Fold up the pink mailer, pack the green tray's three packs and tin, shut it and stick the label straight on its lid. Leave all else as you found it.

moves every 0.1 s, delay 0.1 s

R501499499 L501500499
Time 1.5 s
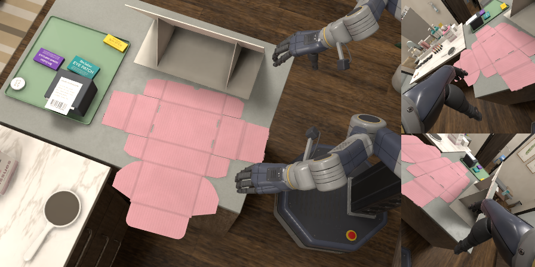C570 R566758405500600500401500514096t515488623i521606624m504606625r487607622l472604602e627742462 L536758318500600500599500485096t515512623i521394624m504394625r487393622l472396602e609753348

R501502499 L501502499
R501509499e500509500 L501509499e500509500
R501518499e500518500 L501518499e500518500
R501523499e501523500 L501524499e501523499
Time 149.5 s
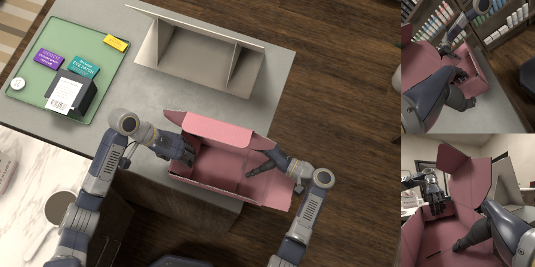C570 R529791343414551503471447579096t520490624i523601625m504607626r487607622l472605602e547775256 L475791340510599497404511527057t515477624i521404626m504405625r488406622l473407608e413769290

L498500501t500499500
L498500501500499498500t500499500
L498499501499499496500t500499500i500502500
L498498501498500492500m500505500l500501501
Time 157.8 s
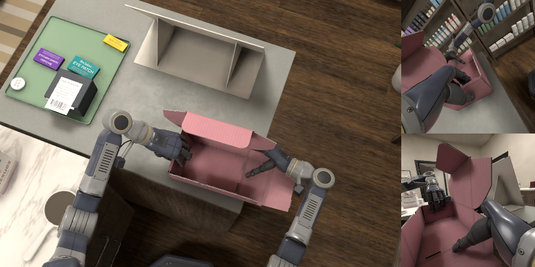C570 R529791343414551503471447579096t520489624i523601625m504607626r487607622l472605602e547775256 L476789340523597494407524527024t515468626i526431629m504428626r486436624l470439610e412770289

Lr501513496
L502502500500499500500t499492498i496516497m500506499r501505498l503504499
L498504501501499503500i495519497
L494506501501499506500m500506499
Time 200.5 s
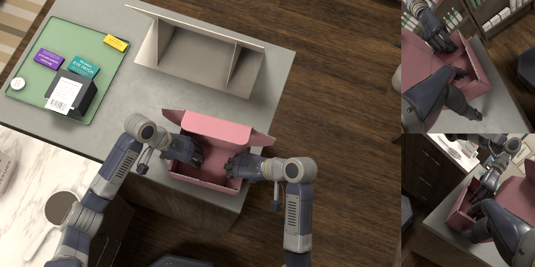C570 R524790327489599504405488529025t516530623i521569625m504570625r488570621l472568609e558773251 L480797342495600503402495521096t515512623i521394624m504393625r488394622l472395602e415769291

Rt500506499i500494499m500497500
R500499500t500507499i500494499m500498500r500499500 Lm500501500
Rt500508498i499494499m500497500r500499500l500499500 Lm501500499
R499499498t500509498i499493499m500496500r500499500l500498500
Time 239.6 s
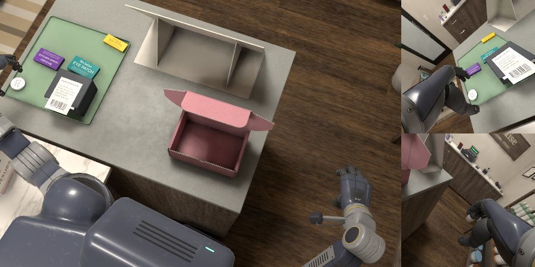C570 R589765314506597524522476594060t515509624i521584625m504584625r488585622l473587609e544776240 L351765396500600500464500407073t515497625i524409626m506409625r490459566l478461559e388746325

L494509507502504503500t500496500i500504500m500504500
L488518516504508507500
L486521520505510508500i500504500m500504500
L485520520505511509500t500492500i500503500m500504500
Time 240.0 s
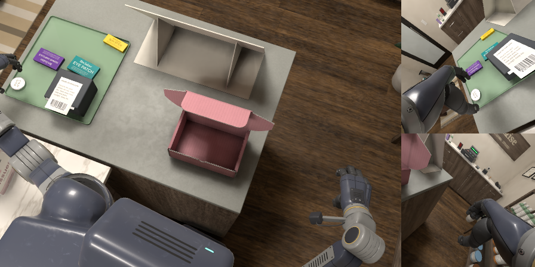C570 R589765314506597524522476594060t515509624i521584625m504584625r488585622l473587609e544776240 L347772402493600504455501411066t515494625i524413626m506413625r490459566l478461559e387744327

L485520519505511509500t500499500i500501500m500501500
L487519517504510508500t500492500i500504500m500504500r500500499l501500499
L493511510503506505500t500503500i500499500m500499500r500500501l501500500
Li500499500
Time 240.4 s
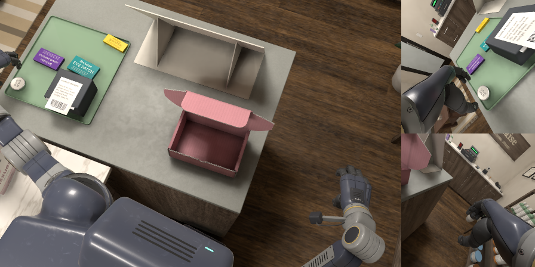C570 R589765314506597524522476594060t515509624i521584625m504584625r488585622l473587609e544776239 L341780410484598511443500418058t515488625i524415626m506416625r490459565l479461559e385737331

Lr500500501
L500499498
hold
hold
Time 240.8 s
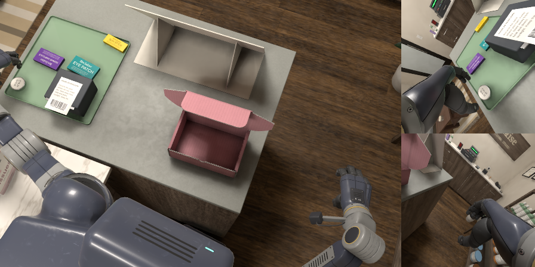C570 R589765314506597524522476594060t515509624i521584625m504584625r488585622l473587609e544776239 L341780410483598512443500418064t515493625i524413626m506414625r490460566l479461559e385737331

hold
hold
L501498499
L501497499
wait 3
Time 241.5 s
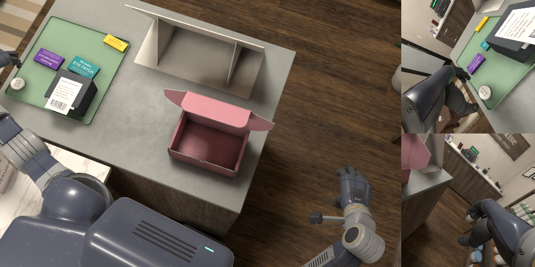C570 R589765314506597524522476594060t515509624i521584625m504584625r488585622l473587609e544776240 L341780410483598512443500418064t515493625i524413626m506414625r490460566l479461559e385737331

L501515499
L501530500
L501533500
L500528499
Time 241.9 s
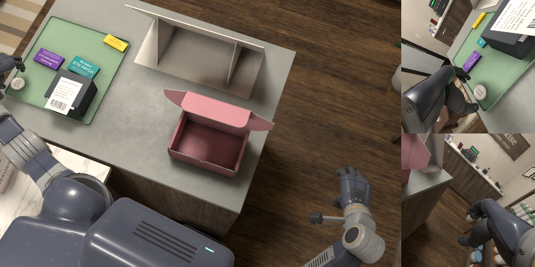C570 R589765314506597524522476594060t515509624i521584625m504584625r488585622l473587609e544776240 L341790410483598512443500418064t515493625i524413626m506414625r490460566l479461559e385738331

L501521499
L501514499
L501506499
hold
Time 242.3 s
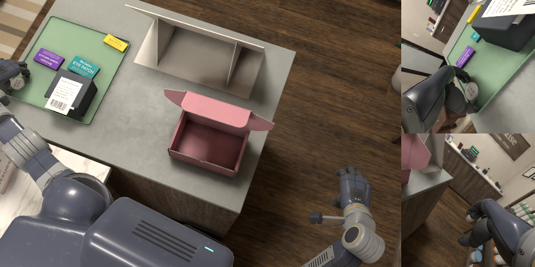C570 R589765314506597524522476594060t515509624i521584625m504584625r488585622l473587609e544776240 L341797410483598512443500418064t515493625i524414626m506414625r490460566l479461559e385737332

L500500498
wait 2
L501500499t500497500i500504500m500504500
Lt500496500m500505500
Lt500496500i500504500m500505500
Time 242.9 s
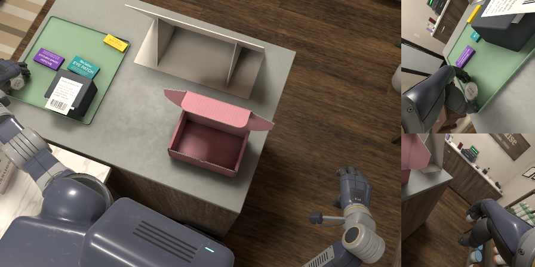C570 R589765314506597524522476594060t515509624i521584625m504584625r488585622l473587609e544776239 L341797411483598512443501418060t515491625i524414626m506416625r490460566l479461559e385737332

Lt500496500i500505500m500505500
Lt500496500m500505500
Lm500505500
Lt500496500i500505500m500505500
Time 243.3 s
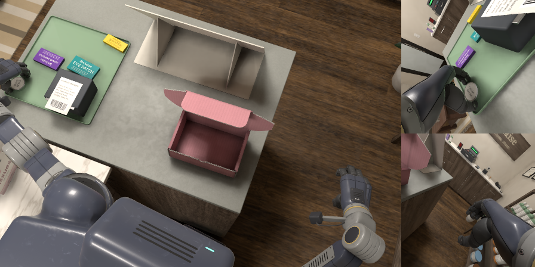C570 R589765314506597524522476594060t515509624i521584625m504584625r488585622l473587609e544776239 L341797411484598512443501418052t515487625i524415625m506422625r490460566l479461559e386737332

Lt500496500m500505500
Lm500505500
Lt500501500i500505500m500501500
hold
hold
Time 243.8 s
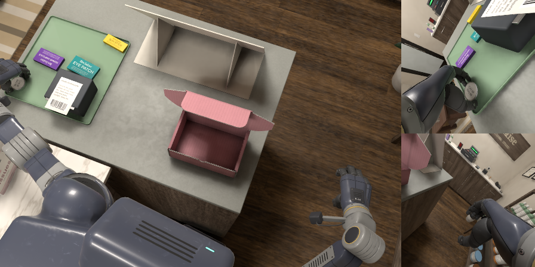C570 R589765314506597524522476594060t515509624i521584625m504584625r488585622l473587609e544776240 L341797411484598512443501418049t515486625i524418626m506426626r490460566l479461559e386737332

Li500505500
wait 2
Lt500496499i500501499m500503499
Lt500490499i500503500m500505499r500500498l500500498
Lt501485498i500506500m500507498r500500497
Li500508500m500508498l501500497
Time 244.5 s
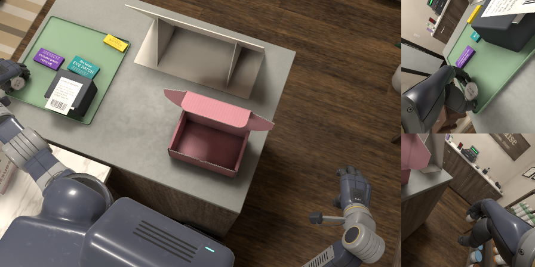C570 R589765314506597524522476594060t515509624i521584625m504584625r488585622l473587609e544776240 L341797411484598512443501418045t515483624i524418625m506426626r490460565l479461558e385737332

Lt500487498i499509499m500510497r500500497
Li500508499m500512497r500500497l501500498
Lt499487498m500513497l500500498
Li500505500m500512497r500500497l500500498
L500497498l500500498
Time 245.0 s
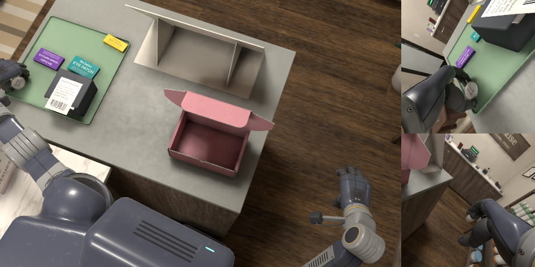C570 R589765314506597524522476594060t515509624i521584625m504584625r488585622l473587609e544776239 L341797411484598512443501418042t516482624i524423625m506426626r490460561l479461555e386737332

L500481498
L500462499r500499497l500499498
L502449498
L506449496
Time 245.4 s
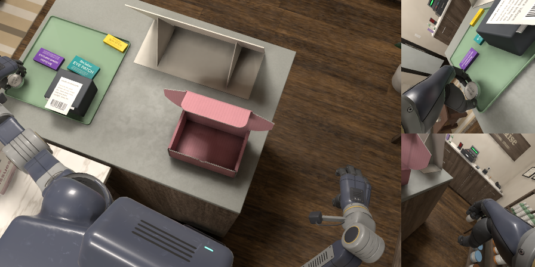C570 R589765314506597524522476594060t515509624i521584625m504584625r488585622l473587609e544776240 L341787410483598512443500418042t515482624i524424626m506427626r490459558l479460553e385738331

L519462491500499500500
L533478486500498500500r499499499l500499499
L543490482500497500500
L548497480500497499500
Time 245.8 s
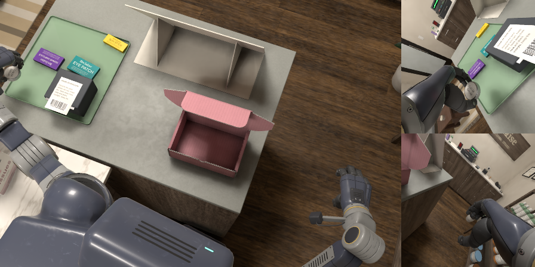C570 R589765314506597524522476594060t515509624i521584625m504584625r488585622l473587609e544776240 L351772406482598512445500417042t515482624i524424626m506427626r490459557l478459552e392750326

L550500478500497499500r500499499e526534480
L550500478499497500500e525530479
L551501478499497499500
L551501479500497499500
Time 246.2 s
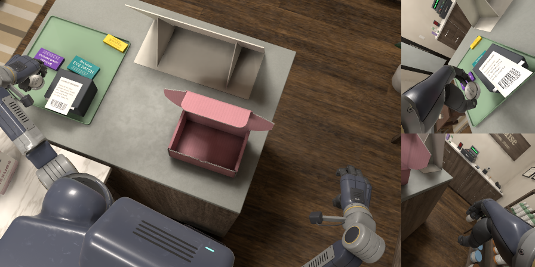C570 R589765314506597524522476594060t515509624i521584625m504584625r488585622l473587609e544776240 L372772397481598511449500414042t515482624i524424626m506427626r490458556l478459551e403764317

L551500479500497499500
L551500478500497499500
L550500478500497500500
L550500479499497500500
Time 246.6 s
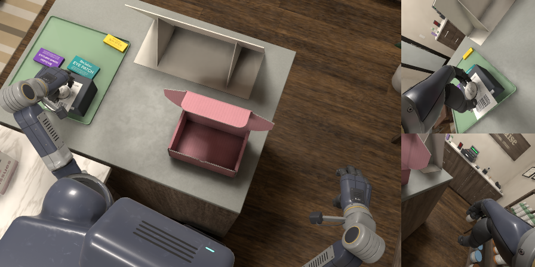C570 R589765314506597524522476594060t515509624i521584625m504584625r488585622l473587609e544776240 L395772388481598510454501411042t515482624i524424626m506427626r490458556l478459551e416772308

L550500479499497499500
L549501479500497499500
L549500479500497500500
L550500478500498500500
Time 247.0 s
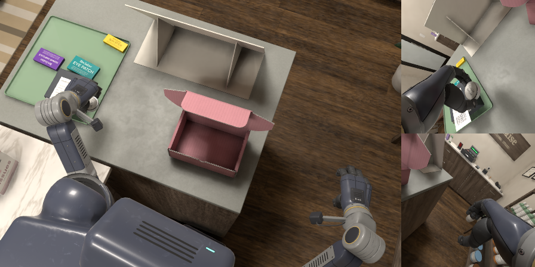C570 R589765314506597524522476594060t515509624i521584625m504584625r488585622l473587609e544776240 L416773379481598509458500409042t515482624i524424626m506427626r490458556l478459551e427776299

L550500478500498499500
L549500479499497499500
L549500479499497500500
L549501479500497500500
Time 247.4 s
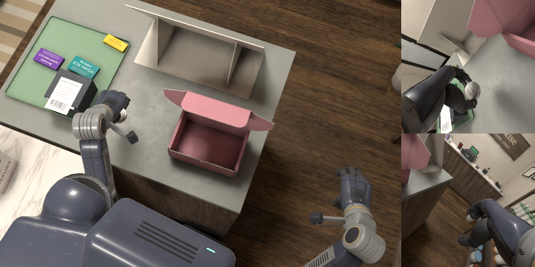C570 R589765313506597524522476594060t515509624i521584625m504584625r488585622l473587609e544776240 L438773369481598508462500408042t515482624i524424626m506427626r490458556l478459551e433777289

L549501479500497499500
L548500479500497499500
L534500485
L514500493
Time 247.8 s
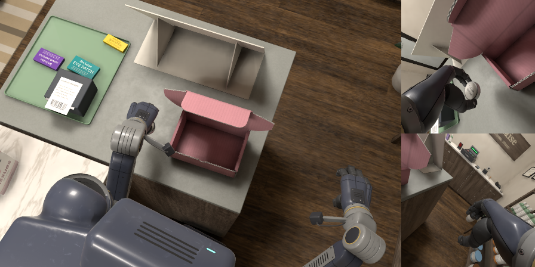C570 R590765313506597524522476594060t515509624i521584625m504584625r488585622l473587609e544776240 L459773360481598508466501406042t515482624i524424626m506427626r490458556l478459551e433777286

hold
hold
hold
hold
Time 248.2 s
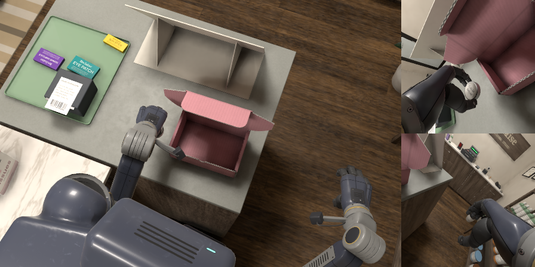C570 R589765314506597524522476594060t515509624i521584625m504584625r488585622l473587609e544776240 L461773360481598507466500406042t515482624i524424626m506427626r490458556l478459551e433777286

L498501500
hold
hold
hold
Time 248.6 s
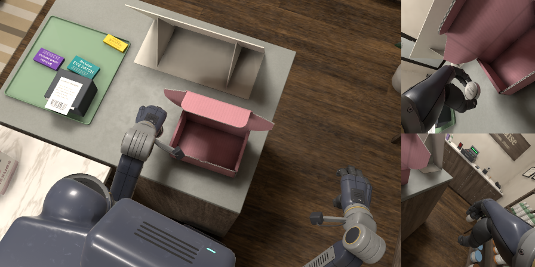C570 R590765313506597524522476594060t515509624i521584625m504584625r488585622l473587609e544776240 L461773360481598507466500406042t515482624i524424626m506427626r490458556l478459551e433777286

L519501495
L539502490
L547502488
L546503489e500497534
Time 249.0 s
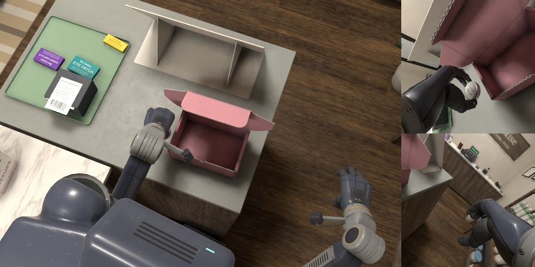C570 R589765313506597524522476594060t515509624i521584625m504584625r488585622l473587609e544776240 L471774357481598507466500406042t515482624i524424626m506427626r490458556l478459551e432777293

L544506491e503495535
L538511495500499500500
L525521502
L511530509
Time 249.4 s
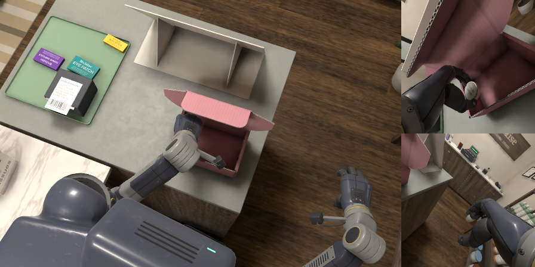C570 R590765314506597524522476594060t515509624i521584625m504584625r488585622l473587609e544776240 L490778355480598507467500406042t515482624i524424626m506427626r490458556l478459551e434776303

L502534508
L499535504
L499530501
L499522501
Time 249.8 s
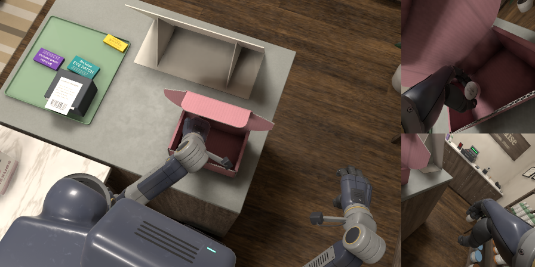C570 R589765313506597524522476594060t515509624i521584625m504584625r488585622l473587609e544776240 L491793357480598507467500406042t515482624i524424626m506427626r490458556l478459551e432777292

L499512500
hold
hold
hold
